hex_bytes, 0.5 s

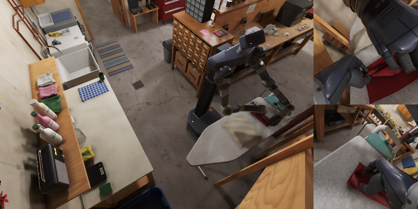R 983 1422 820, 0 100 0, 84 0 55, 31, tips 15 24 124, 21 69 125, 4 69 125, -13 64 122, -28 66 110. L 1046 1422 701, -3 100 -2, 83 4 55, 3, tips 15 -34 124, 16 -60 125, 7 -44 73, -9 -40 65, -21 -39 58. Base. Camera 1467, -3 83 56, 100 4 0

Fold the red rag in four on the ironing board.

80583F7F780080080083E7FC79580B7FF85A7F980086E80680089B80180C8A07F47FF8407FD800800800D0B80187E7FA7FA7957F98008008007F47FF80D800800800800800800
